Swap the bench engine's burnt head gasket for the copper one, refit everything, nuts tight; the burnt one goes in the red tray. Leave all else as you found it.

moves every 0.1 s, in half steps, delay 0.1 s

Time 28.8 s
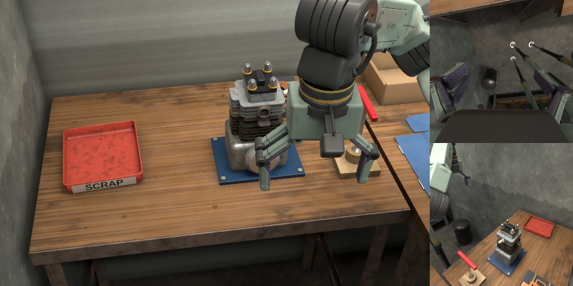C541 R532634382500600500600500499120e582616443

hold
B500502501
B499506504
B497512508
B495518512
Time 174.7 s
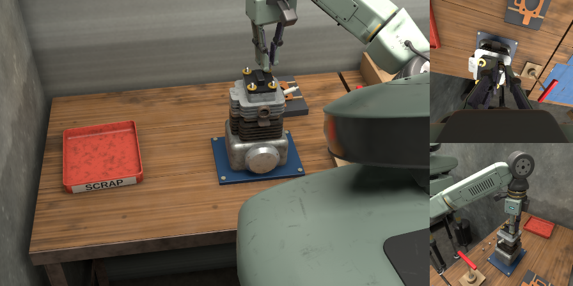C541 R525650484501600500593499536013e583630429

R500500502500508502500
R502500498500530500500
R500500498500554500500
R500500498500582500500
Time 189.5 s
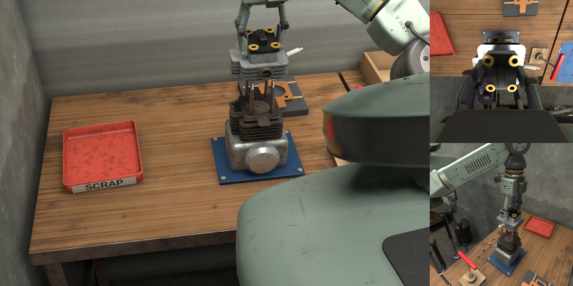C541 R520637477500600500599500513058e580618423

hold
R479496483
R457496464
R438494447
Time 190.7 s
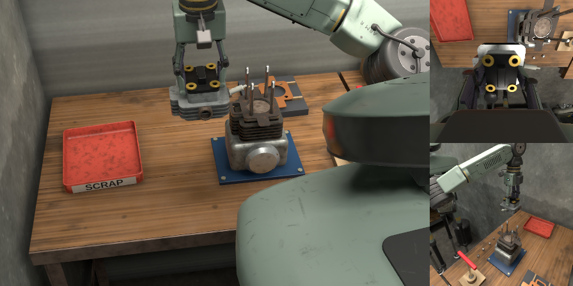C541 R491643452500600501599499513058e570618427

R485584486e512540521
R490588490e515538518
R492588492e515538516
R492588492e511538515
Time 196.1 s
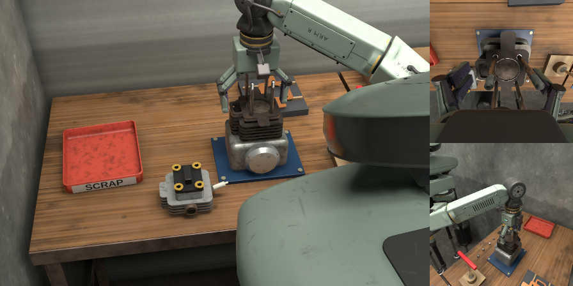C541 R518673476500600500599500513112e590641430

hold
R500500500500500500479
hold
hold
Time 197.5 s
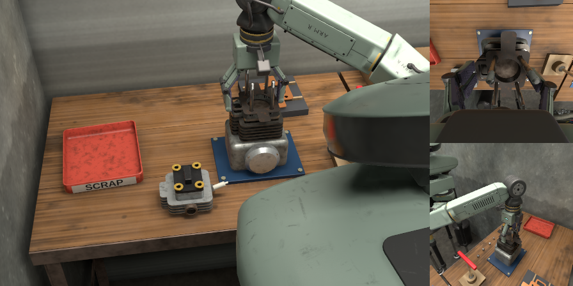C541 R518669476500600500599500513098e589639430

R498444500
R500444500
R500446500
R500450500
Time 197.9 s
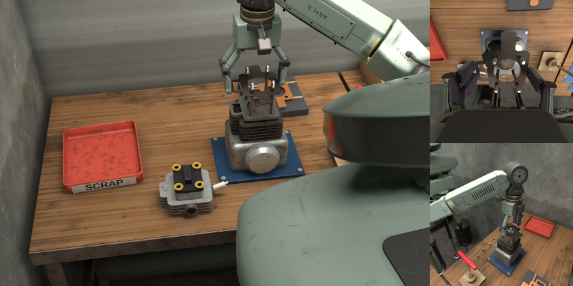C541 R518658476500600500599500513098e586633429

R500460500
R500476500
hold
hold
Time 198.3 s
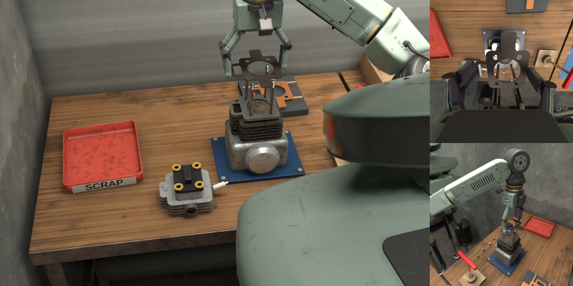C541 R518649476500600500599500513098e583629429

hold
R475498501
R445498500500498500500e459488511
R416496502e434484518
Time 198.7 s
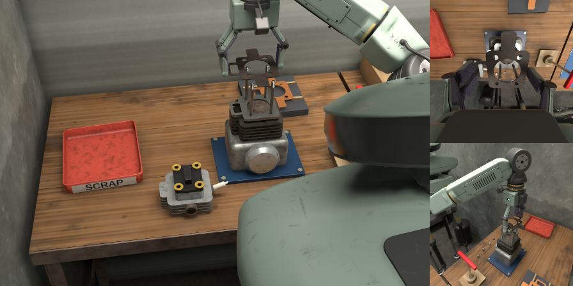C541 R514649476500600500599500513098e582629429

R397496502500498500500e417486523
R391496502500496500500
R387502501502496500500
R393522503502496500500
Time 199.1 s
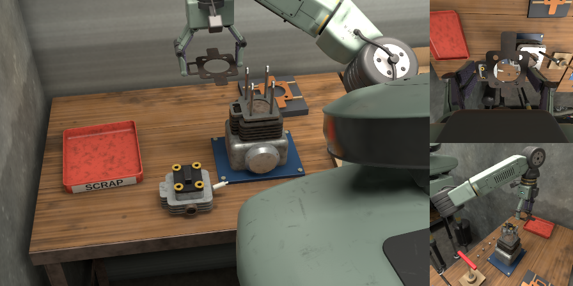C541 R493648477501600499599500515098e565626433

R399544502
R407560504502498502500
R411566503502498502500
R413568503500496502500
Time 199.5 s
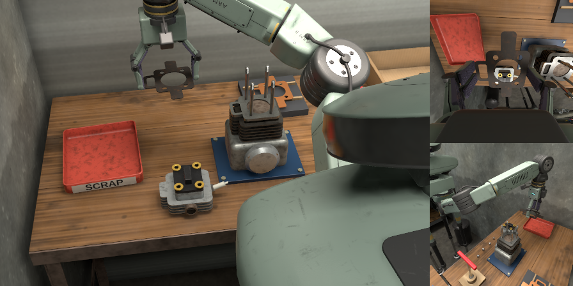C541 R472658477501600500599499517098e548629437

R411570503
R411570503502498500500
R412570501502498500500
R414568501502496502500
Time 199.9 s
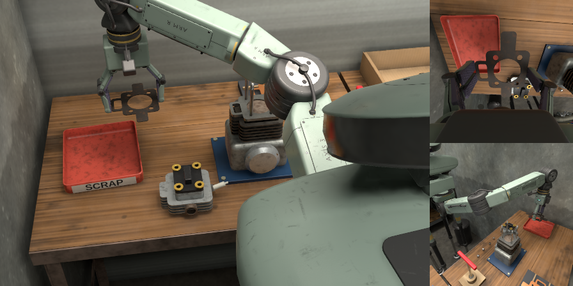C541 R453673477501600500598499519098e533636439

R420564503
R434554504502498500500
R451540501
R475518501
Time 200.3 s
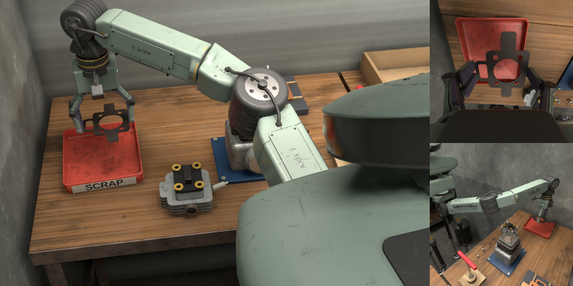C541 R437685478501600500598499521098e517643438

hold
R500500502
hold
R500504500
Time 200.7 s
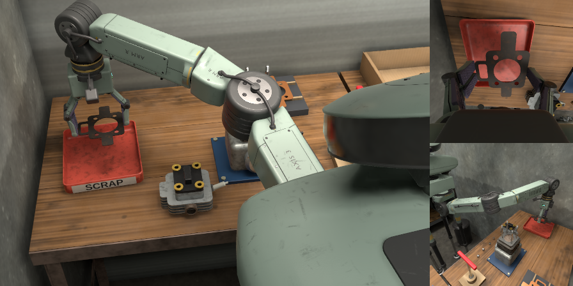C541 R435687478500600500598500521098e514645437

R496522499
R494544499500504500500
R494562499500508500500
R494572499500508502500
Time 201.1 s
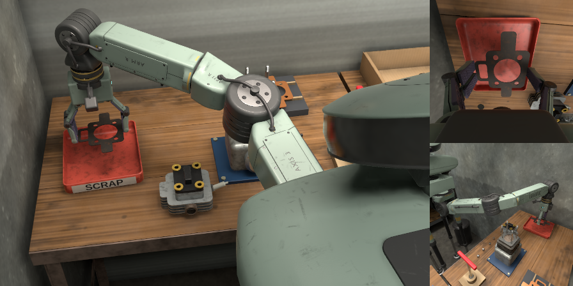C541 R434693477500600500598500519098e514647438

R496568499
R498558500
R498540500
R500528498
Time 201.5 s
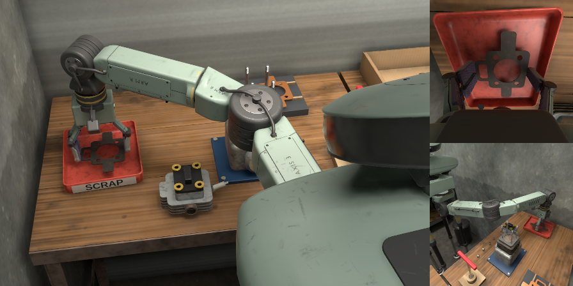C541 R433707477500600500599500516098e516654440

R500514500
hold
hold
hold
R500500500498500500512
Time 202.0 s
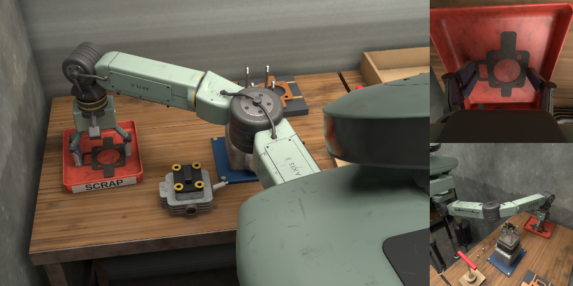C541 R433709477500600500599500516098e516656441

hold
R500500500500500500500
hold
hold
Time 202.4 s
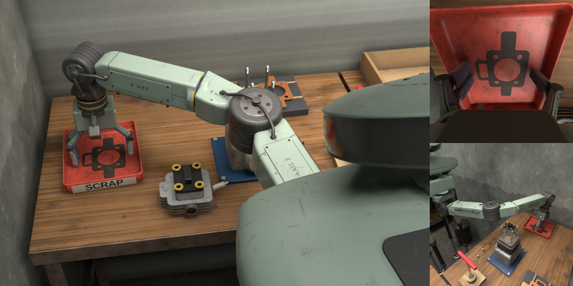C541 R433709477500600500599500516110e516656440

hold
R500486500
R500464500
R509448504500510500504
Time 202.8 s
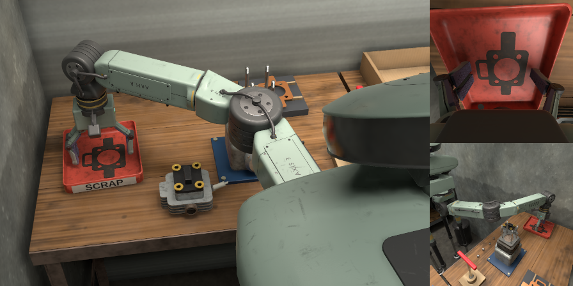C541 R433707477500600500599500516110e516655440

R528448514500526500500
R553456528500548500500
R577466542500568500500
R592472549498582500500
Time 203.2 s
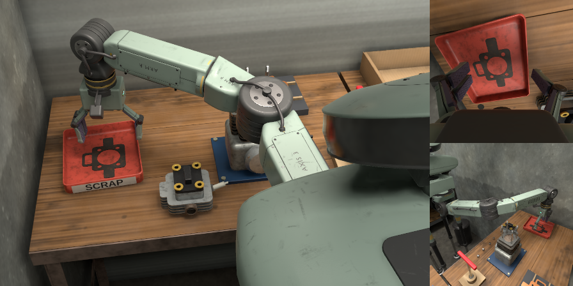C541 R441697481500600500600500491114e520650441

R595474552498588500500
R593474550500588500500
R593476550500586500500
R593478550498584500500
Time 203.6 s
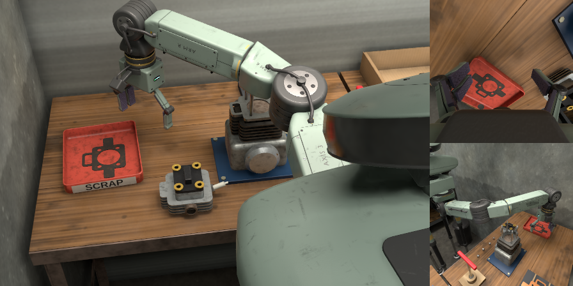C541 R461692492499600500574501433114e535646443

R593480551498586500500
R595484552500588500500
R595488550500586500500
R597494550500586498500
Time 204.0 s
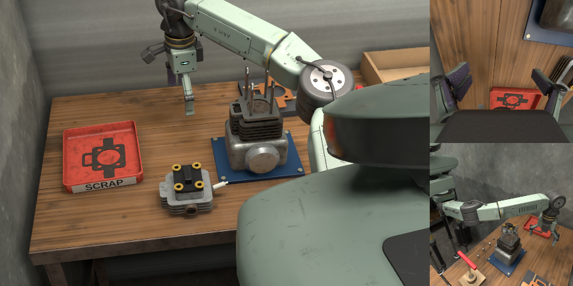C541 R481688503499600500519500402114e546643443

R597498552498586498500
R597500552500586500500
R595500552500586500500
R597500552500588500500
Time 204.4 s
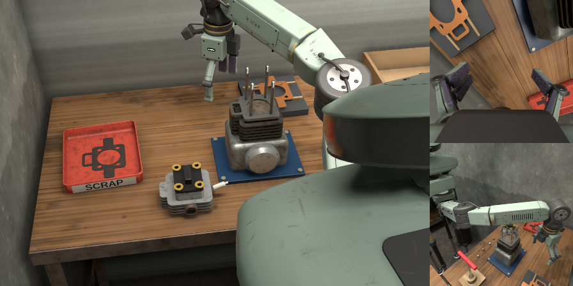C541 R502687514499600500457500410114e554642442

R595500552500586500500
R597500552500586498500
R593500551500584498500
R580506545500572498500
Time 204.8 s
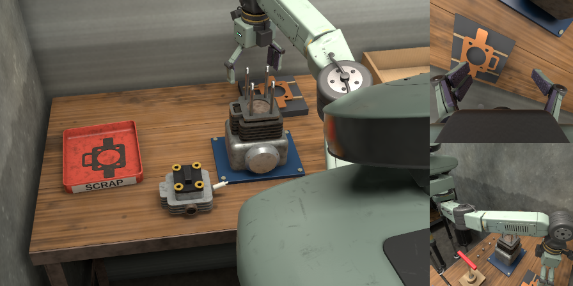C541 R523687526499600499411499454114e555644443

R553516528500548498500
R527516516502526498500
R508508508
hold
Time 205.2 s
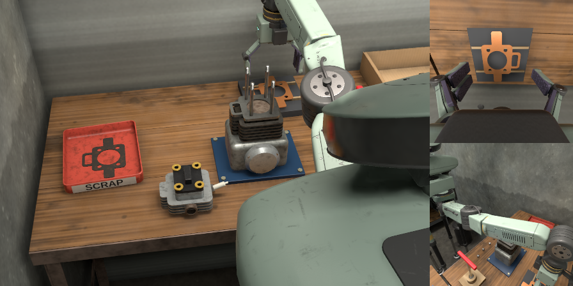C541 R533689531499600500401499485114e548647444

R498500500
hold
hold
R498522500
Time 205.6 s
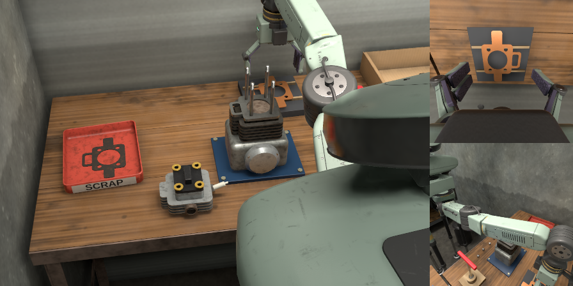C541 R533690531500600500401500484114e549647444

R498546498
R498558498
R498554500
R498544500
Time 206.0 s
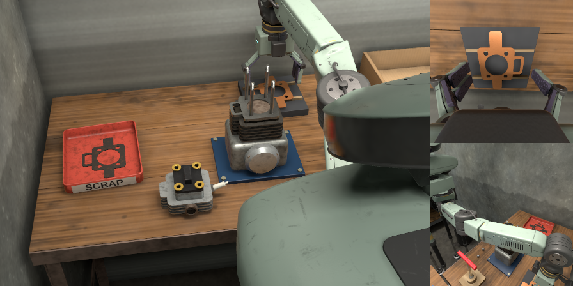C541 R533699531500600500401500484114e556649444

R500532500
R502516500
hold
hold
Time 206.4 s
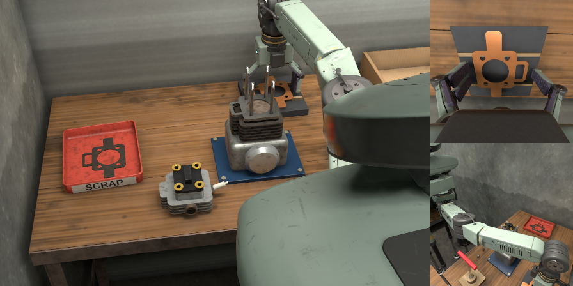C541 R533704531500600500401500484114e559652444

R498498500500500500477
hold
R500500500
hold
hold
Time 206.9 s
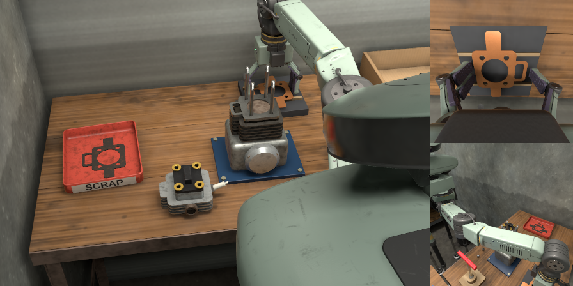C541 R532704531500600500401500484103e558652444

hold
hold
hold
R500484500500500500504
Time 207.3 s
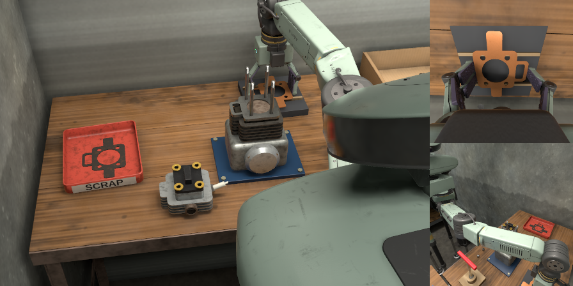C541 R533704531500600500401500484098e558652444

R500464498
R498448491
R496440483
R492424472
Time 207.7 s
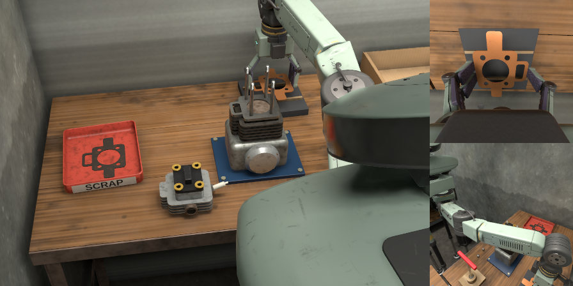C541 R532696530500600500401500484098e558649444

R490408461
R487398456
R487398456498502500500
R487400456
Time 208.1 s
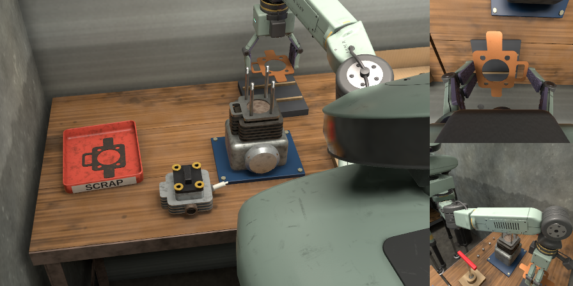C541 R530677522500600501401500484098e562639440

R487402456
R488400454
R486404452
R484410443498502500500
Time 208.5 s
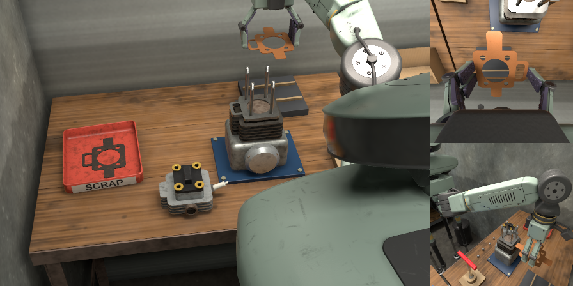C541 R527655512500600500401500485098e562628435

R482428434
R477464419
R474504404500502502500
R472526395e588494464
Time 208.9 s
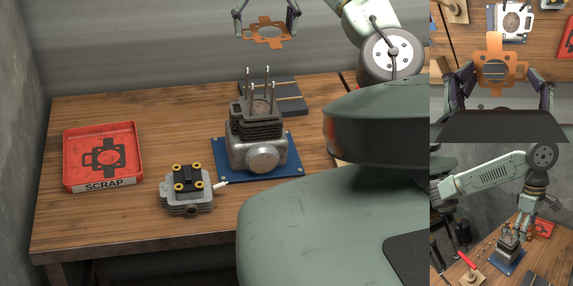C541 R523644497501600501401501486098e566619429

R473530400e572516481
R480528426e546522494
R488524452
R493516476
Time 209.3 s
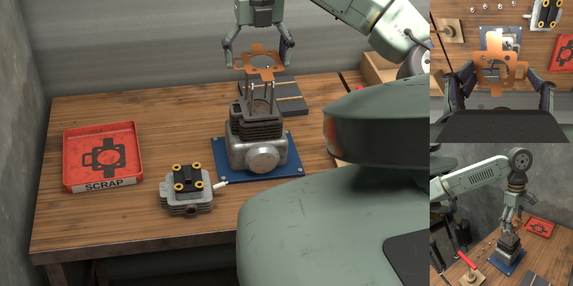C541 R518649478500600501401500487098e582620423

R497506493
hold
hold
R500508500
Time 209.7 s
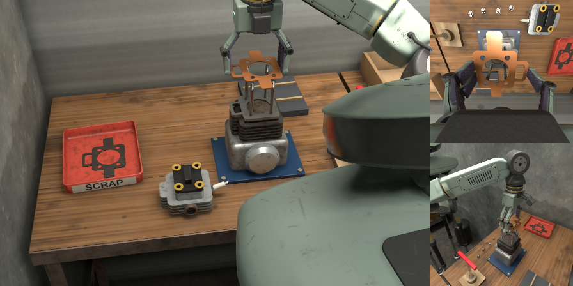C541 R518650477500600500401500487098e584621423

R500514500
R500520500
R500520500
R500522500
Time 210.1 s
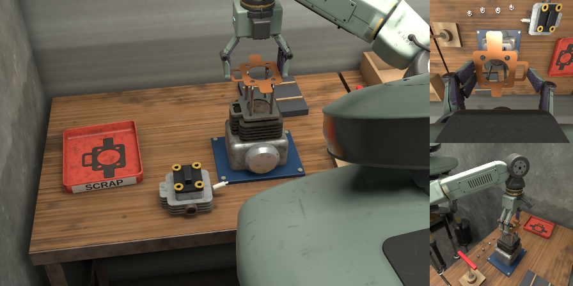C541 R518654476500600500401500487098e585622423

R502526500
R502536500
R500544500
R500546500
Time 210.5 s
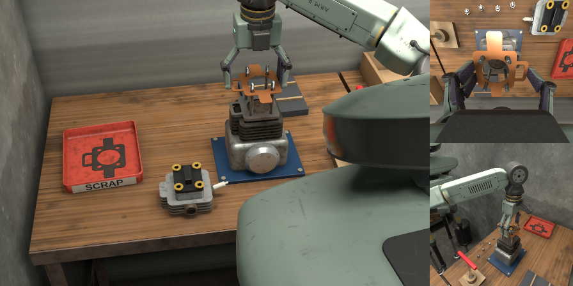C541 R518660477500600500401500487098e587624423

R500546500
R500540500
R500536500
R500528498
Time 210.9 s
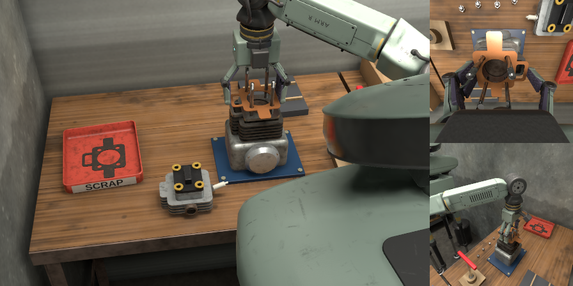C541 R518670477500600500401500487098e589628424

R500522498
R500512500
hold
hold
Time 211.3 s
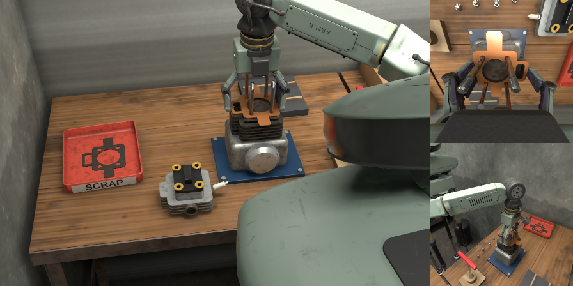C541 R518673476499600500401499487098e591630425

R500504500498500498513
hold
hold
hold
hold
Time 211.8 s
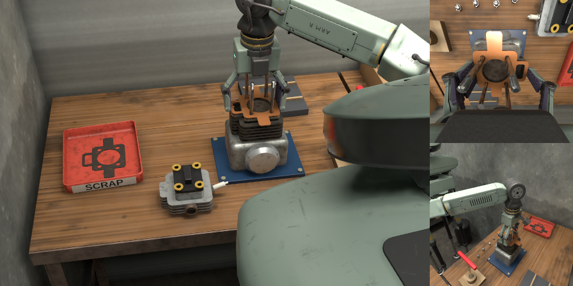C541 R518673476499600499401499487098e590630425

hold
hold
hold
hold
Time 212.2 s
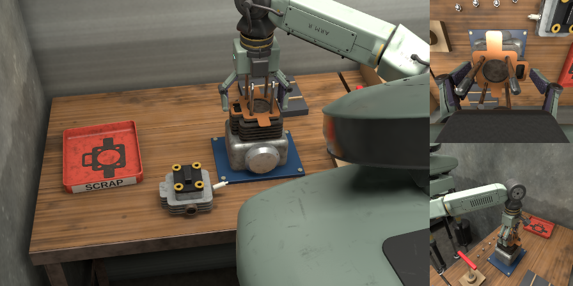C541 R518674476500600499401500487110e590630425

hold
R500486502
R500462502
R500438500
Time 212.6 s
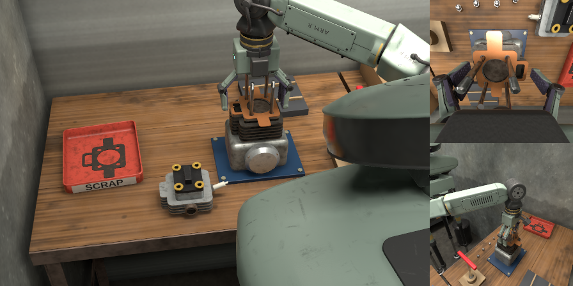C541 R518673476500600499401500487111e590630425

R500424498
R500418500504494501473
R498420502511484505500
R496432499521466507500
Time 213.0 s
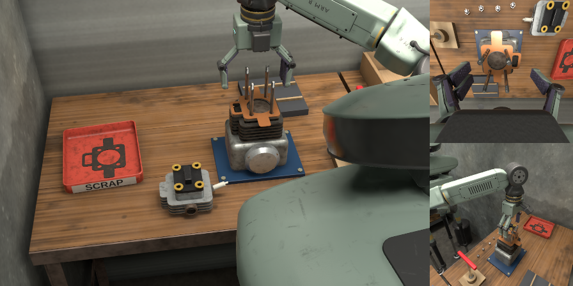C541 R518658477500600500401500485110e586624423

R493452496531444509500
R479472485528426504500
R462484469518418494500
R451494460511414486500
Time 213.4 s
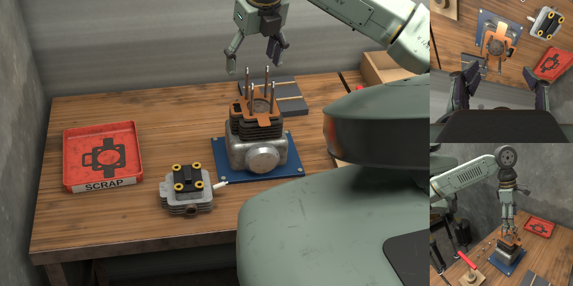C541 R516646475491598517414501449084e591623420

R453504461508412483500
R461514465506412483500
R462524467504412482500
R462534467500414482500
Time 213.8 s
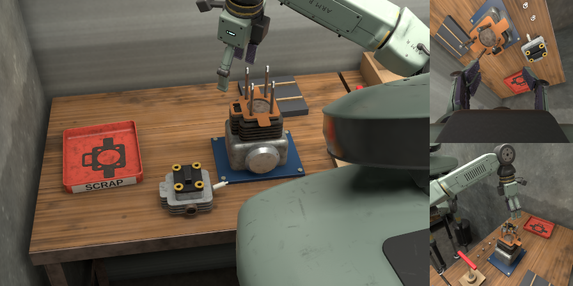C541 R506647467491598518462513408084e587626424

R461542465498414483500
R463550465498414483500
R463558465497412485500e477534528
R464560467497412487500e481522520
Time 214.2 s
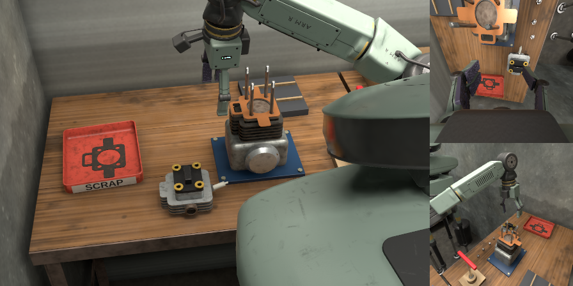C541 R498655460494599513526514405084e582632431

R468558470496412489500e479524520
R470554471494410488500e480518516
R469554473494412490500e478518516
R468554470493410492500e476516515
